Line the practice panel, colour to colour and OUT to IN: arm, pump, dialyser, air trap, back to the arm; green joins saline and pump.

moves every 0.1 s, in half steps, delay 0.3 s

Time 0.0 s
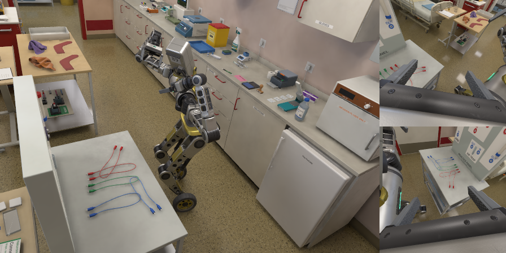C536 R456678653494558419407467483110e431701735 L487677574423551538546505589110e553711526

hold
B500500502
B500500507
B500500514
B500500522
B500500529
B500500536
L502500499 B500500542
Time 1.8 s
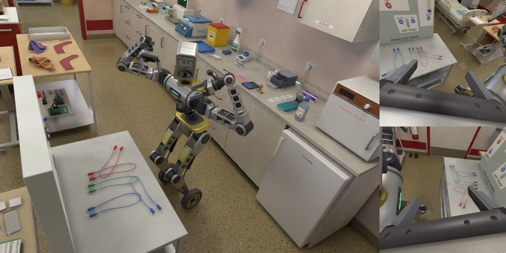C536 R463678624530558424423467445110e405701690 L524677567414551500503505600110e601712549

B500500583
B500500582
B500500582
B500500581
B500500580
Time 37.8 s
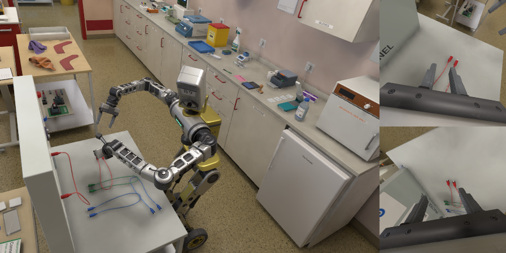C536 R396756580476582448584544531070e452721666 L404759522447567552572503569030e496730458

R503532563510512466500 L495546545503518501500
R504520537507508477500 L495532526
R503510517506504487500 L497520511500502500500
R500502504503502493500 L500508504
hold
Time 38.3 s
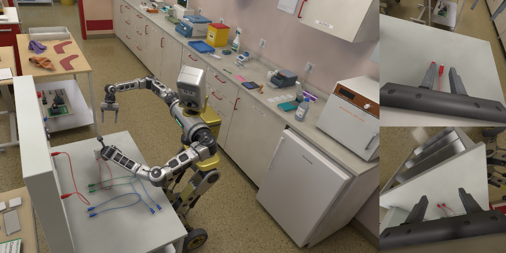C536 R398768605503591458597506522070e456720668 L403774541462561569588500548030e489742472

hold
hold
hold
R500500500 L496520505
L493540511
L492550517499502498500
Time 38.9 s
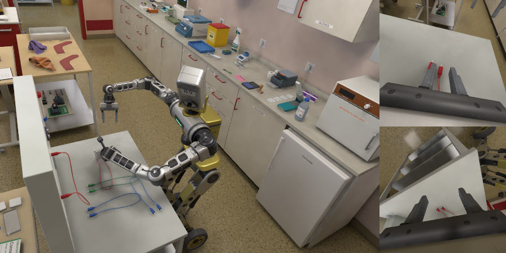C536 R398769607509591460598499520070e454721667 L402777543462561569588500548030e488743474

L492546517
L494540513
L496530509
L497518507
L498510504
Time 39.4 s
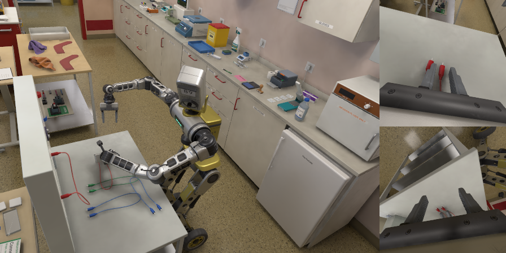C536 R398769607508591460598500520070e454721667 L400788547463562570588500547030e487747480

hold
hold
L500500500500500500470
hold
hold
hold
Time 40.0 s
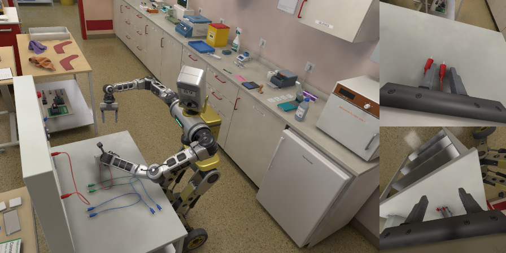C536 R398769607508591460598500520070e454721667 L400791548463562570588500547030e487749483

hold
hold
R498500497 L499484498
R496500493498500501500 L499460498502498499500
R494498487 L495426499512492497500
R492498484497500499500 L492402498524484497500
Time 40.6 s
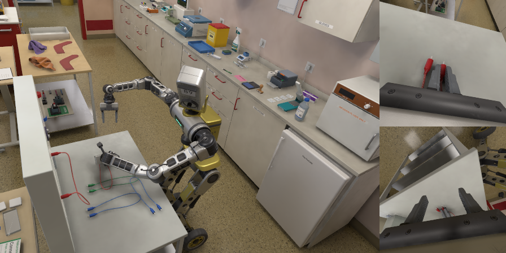C536 R398769607508591460598500520070e454721667 L400791548463562570588500547012e487749483

R489498478 L489400497536474502500
R489498478497500499500 L486412497545468505500
R489498478 L484422496550468509500
R489498478497500499500 L484430496552468513500
R491498477 L485434495553470515500
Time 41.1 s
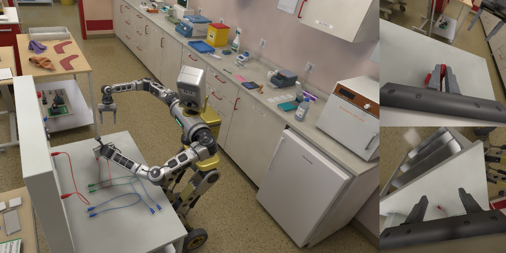C536 R396769602509591458598500520070e452723665 L398769547452547574580489559012e488745476

R491498477498500501500 L487436494553472515500
R489500478498500501500 L488436491553474515500
R489500478497500499500e487502487 L488436491557476512500
R491500477497500499500e487500487 L488434488557480505500
R491500477 L487434487556484499500
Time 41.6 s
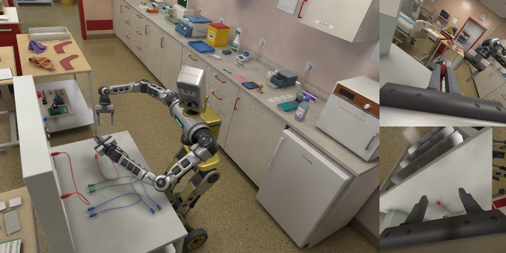C536 R393768596509590457598500520070e448725661 L394750546428503570564464568012e496756474

R491500477497500499500 L488436488550488491500
R491500477 L490442495545492485500
R491500477 L490450492535496481500
R491502477498500501500 L490460492529496478500
R493502476 L490462492524496474500
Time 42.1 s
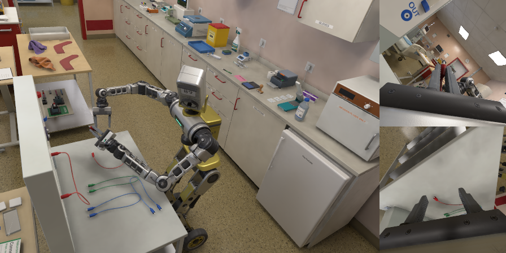C536 R390768590509589454598500520070e444726657 L390732543418473550553432551012e498765483

R493502476497500499500 L491460494521496473500
R494502478 L490456492523496472500
R494502478497500499500 L490454492525494471500
R494502478 L491446494525492471500
R494504478 L490436492525490471500
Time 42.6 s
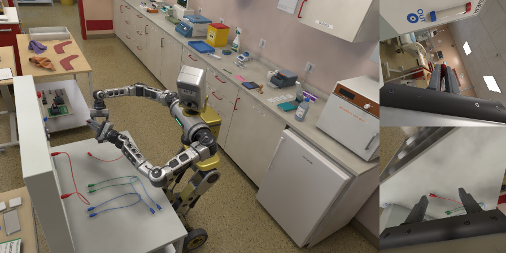C536 R388769584510588453598500520070e441728653 L388720541410480540534412532012e490740470

R494506478498500501500 L490418492527486472500
R495504477 L489402490529482475500
R497506476 L491392494525484483500
R497506476 L494388494517490490500
R498508478499502498500 L495398496
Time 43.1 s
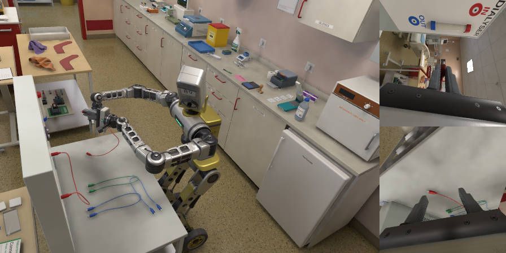C536 R386770578510587452598501520070e438729649 L385701538404497527507401511012e485716469

R499508479 L496410498503498501500
R500510481 L499428498
R501508486 L500444500
R501506490 L500462500
R501504495 L500476500e506480506
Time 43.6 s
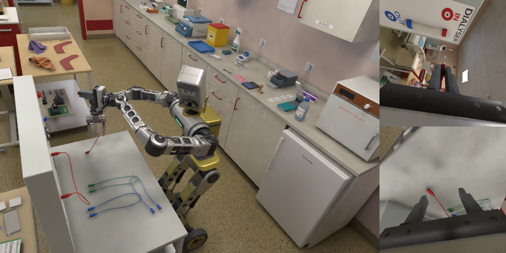C536 R386772572510587451598500520070e436731645 L384674537402500520500400500012e485695475

hold
hold
hold
L500500500
hold
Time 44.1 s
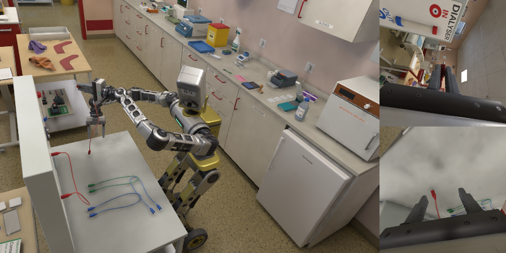C536 R386773570510587451598500519070e435732643 L384666537402500520500400500012e486689478

hold
hold
hold
hold
hold
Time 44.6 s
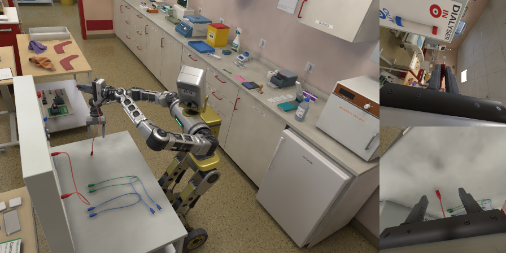C536 R386773570510587451598500519070e435732643 L384666537402500520500400500012e486689478

R493518481504500502500
R486536462508498502500
R488544446508498502500
R493544441508500502486
R497542441508500502500
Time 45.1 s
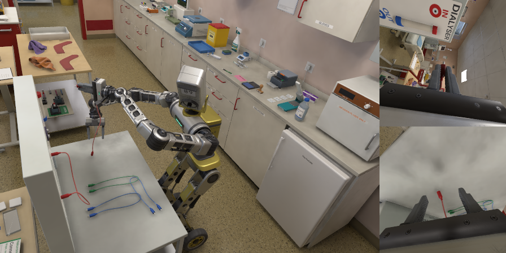C536 R385776567509588453598500520070e435732642 L384666537402500520500400500012e486689478

R497536445505500501479
R500526458
R501516471501500502492
R503510482
R503506489500502500464
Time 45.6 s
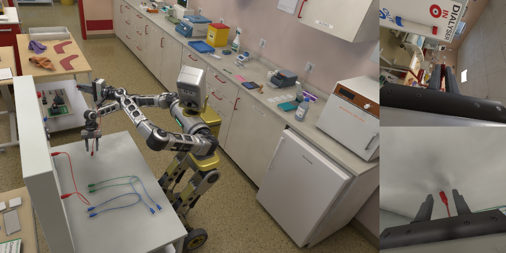C536 R384787552509591459598500521043e430737627 L384666537402500520500400500012e486689478

hold
R500502500500500500500
hold
hold
hold
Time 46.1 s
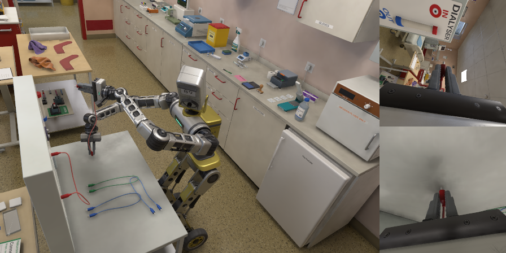C536 R384789548508591459598500520012e429738623 L384666537402500520500400500012e486689478

hold
hold
R499484498498498504500 L502504492496500498500
R498462497495496510500 L506508482491500494500
R495426491488494526500 L513514467486498492500
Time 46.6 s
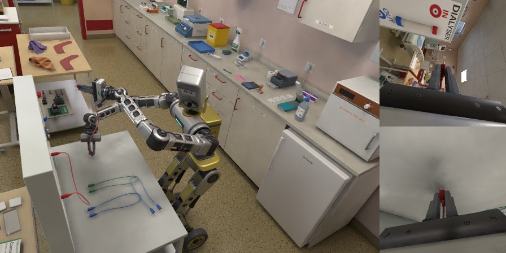C536 R384789548508591459598501520012e429738623 L384666537402500520500400500012e486689478

R492398486482490539500 L518522452480498491500
R489382481478488548500 L517526443478498487500
R487376478476486552500 L514526438478496487500
R485374476476486552500 L512526439479498489500
R485374476475486551500 L509526438482498490500
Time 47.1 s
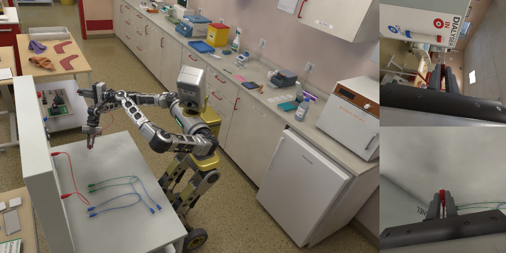C536 R383774547494587451595520524012e430734630 L386670530402507519495401510012e490687472

R483374473475486551500e504480519 L506524436482498490500
R482372471476486552500e500480507 L500524434482498490500
R481374469476488552500e497484499 L496522435485498490500
R479374469475488551500 L492520437486498492500
R475376466476486550500 L488520437487498494500
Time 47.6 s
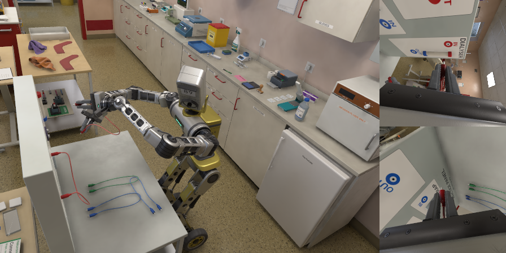C536 R378736539462559429565572524012e432728638 L389677511403522514483406530012e498686463

R471378464475488548500 L481518437489498493500
R464382461476488545500 L474516441491498494500
R459390459479490543500 L468514447493498497500e488506507
R451406457485492533500 L462508453
R443424455491496520500 L459506459
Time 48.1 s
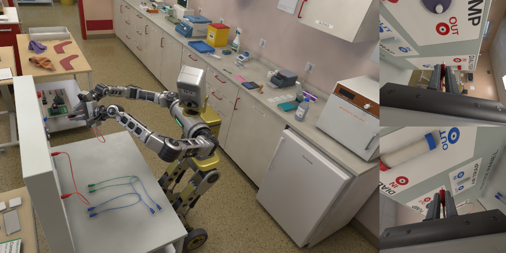C536 R372701530452519414522597510012e430724634 L385683493405530509476412541012e500687459

R443450460495498510500 L464506468
R450474467 L472502477
R464488480 L480498486
R478498487 L487498494
R490500495
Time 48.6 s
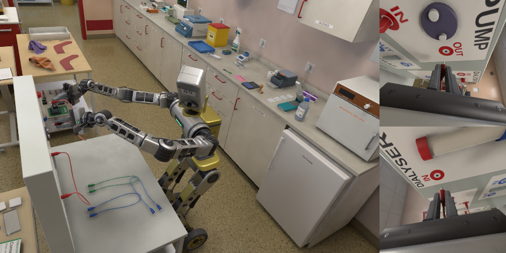C536 R357681518456500410500600500012e425719614 L375685482405531508475413543012e495691463

hold
hold
hold
hold
R492502498 L492498495
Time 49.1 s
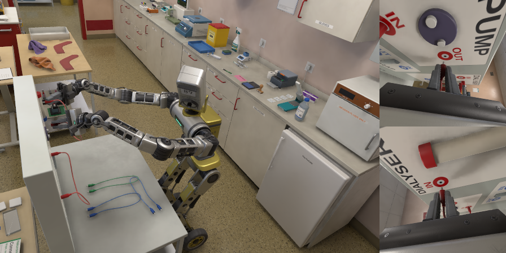C536 R353679516455500411500600500012e424716606 L373685481405531508475413543012e492692466

R485502495 L488496491498500501500
R486500492501498502500 L486500492
R489500493 L489500493
R490500495500500500500 L489500493
R489502493 L489502493
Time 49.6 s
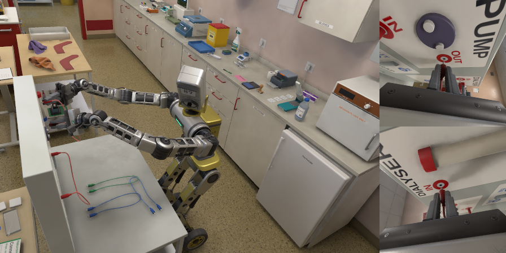C536 R351680515455500410500600500012e425715604 L371684480405531508475413543012e491692467

R486504492502502499500 L488502491500498500500
R482506490 L483504487
R478508487500504500500 L479506485498496501500
R476510487 L477506481
R472510484499506498500 L473508479499494503500
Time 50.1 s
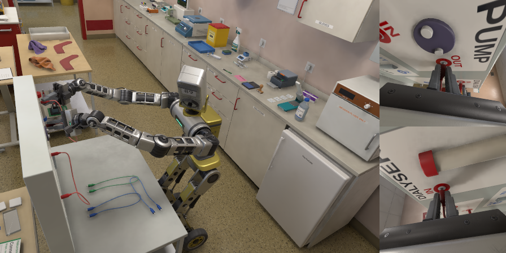C536 R349679514456501410500600501012e425713600 L369684478405531508475413543012e489693471

R468512482 L471510475500494504500
L471512475
R476512487 L474510476
R484508493500502500500 L483506484499498503500
R493504497500500500500 L491504494499500503500
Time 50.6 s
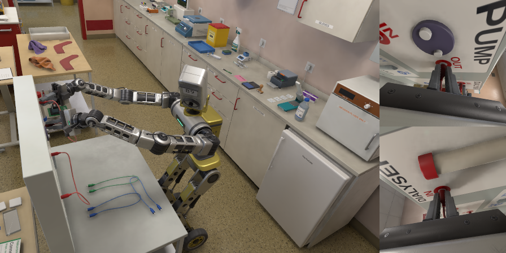C536 R348679513455501411500600500012e426711596 L368684478405532507474414543012e486693475

R500502500500500500500 L497500499501500502500
R504502502498498501500 L501500502
R504500502 L501498502500500500500
hold
R504500502502500499500
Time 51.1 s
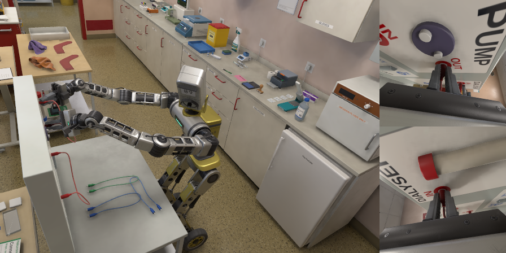C536 R348679513456500410500600500012e425712598 L368684478405531508475413543012e487693472

hold
hold
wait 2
L503498505
L503496505
hold
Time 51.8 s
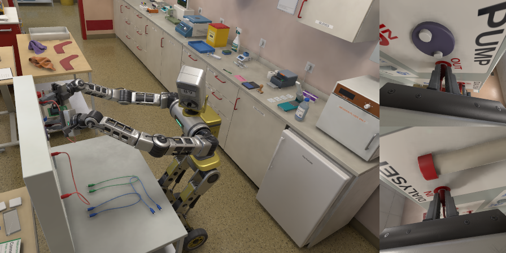C536 R348680513456500410500600500012e425713599 L368684478405531508475413543012e488693472

hold
L500498500498500501500
L495500496499498503500
L492502491499496503500
L486502485499494503500
L481504481
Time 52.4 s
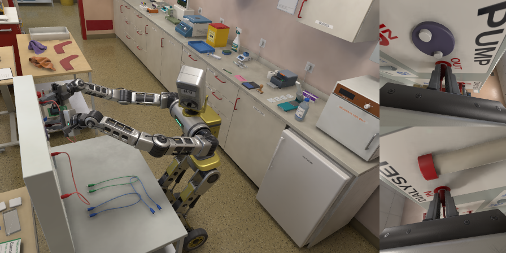C536 R348680513456500410500600500012e425713599 L368684478405531508475414544012e488693472

L479506477498492504500
L479506477
L482504478
L490502487499498503500
L498500497501502502500
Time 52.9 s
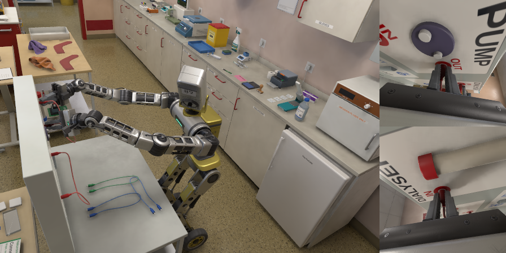C536 R348680513455500411500600500012e425712598 L368684478405531506475414543012e487693474

L502498503503504501500
L504496507
R505500504 L504496507500502500500
hold
hold
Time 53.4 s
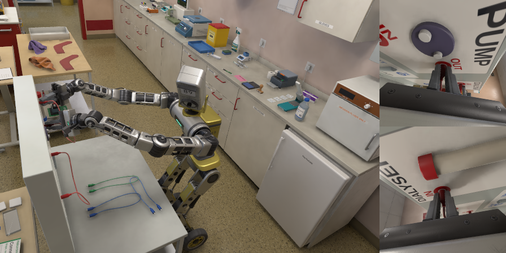C536 R348680513456500410500600500012e425712599 L368684478405531507475413543012e487693472

R503498501500500500500 L503498501500500500500
hold
hold
hold
R503498501 L503498501
hold
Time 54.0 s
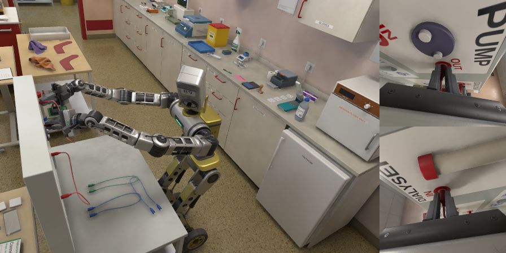C536 R348680513455500410500600500012e425712599 L368684478405531507475413543012e487693472

hold
hold
R503498501500500500518 L503498501500500500518
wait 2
R498502501 L499502498
R499502503 L500502500
R505502511 L508498502
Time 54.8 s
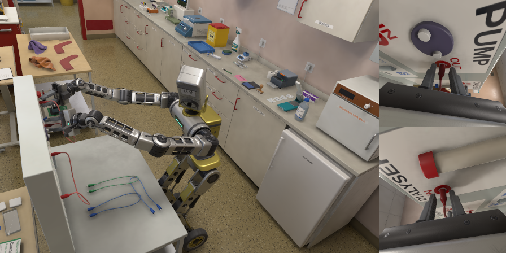C536 R348679513455500410500600500030e425712599 L368684478405531507475413543030e487693472

R513506525 L522494501
R526516547 L541496498
R537530564503500498500 L560504499497502499500
R544552572508502486500 L577522496492502498500
R545572571511504472540 L584542491484504496500
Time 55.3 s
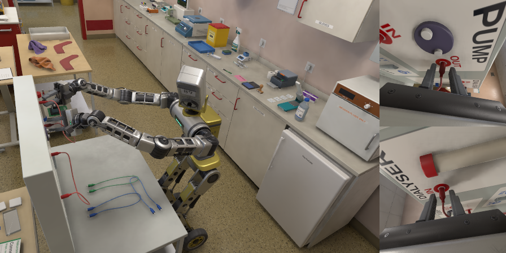C536 R350680517455500411500600500030e425714603 L371684478405531507475414544030e489693469

R544586569515502463500 L584564489473512493500e576514433
R545594566517498462500 L579580487462522495500e578524439
R549598562517494462500 L569590486457530498500
R551600558518494461500 L559596485453532500500
R555600556518496461500 L553602484453524500500
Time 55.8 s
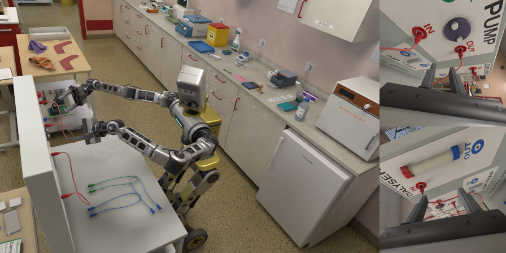C536 R362698536455518412521597509070e428723629 L393694476406535508476423559030e507694450

R558598554521498461500 L547602481456514501500
R559596555526502461500 L537598480463500497500
R560596557527508460500 L530594477468486494500
R563596558528514457500 L526598473471474487500
R565592557530518456500 L524602469472466484500
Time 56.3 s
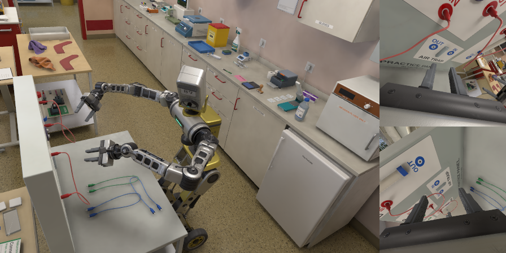C536 R377725552469547417553581526070e436726647 L408721471408539511491454589030e524705439

R566592558532522457500 L521608469474464483500
R567588557532522457500 L518610468474466481500e460530515
R568584555529522455500 L510612470475472482500e455528518
R566578551527522456500e513496513 L502608473477482486500e460534519
R556564543525520459500 L495594477484490489500e471542518
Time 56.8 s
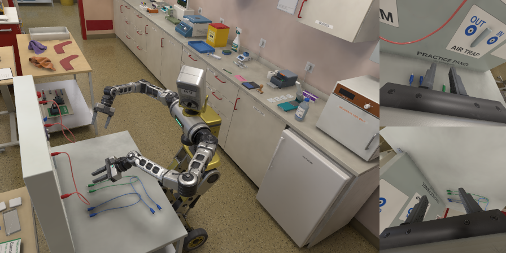C536 R393748566480574436581549532070e445724658 L414746464415548479465479591030e523714439

R543546532520514467500 L491574482490496495500e482536513
R529532520512508477500 L491554489e489528509
R515516510506504487500 L491530494e491512505
L496510498
R502500499501500497500 L500502500
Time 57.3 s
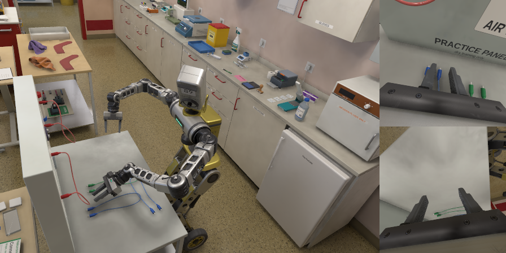C536 R410768579504591459598505521070e448723662 L414775457426551457450501587030e513724443

hold
R500500500
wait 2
L499500498
L498502497
hold
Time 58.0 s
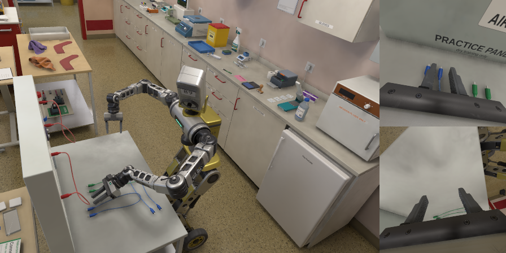C536 R411769580508591460598500519070e448724661 L414777456426551457450501587030e512726444

hold
L498502501
L493518500
L486538497
L484548493501500502500
L484546493
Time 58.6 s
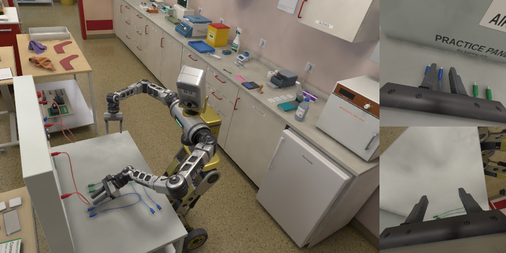C536 R411769580508591460598500519070e448724661 L413777456426551457450501587030e512726444

L487538494
L491528496
L495518496
L498510497
hold
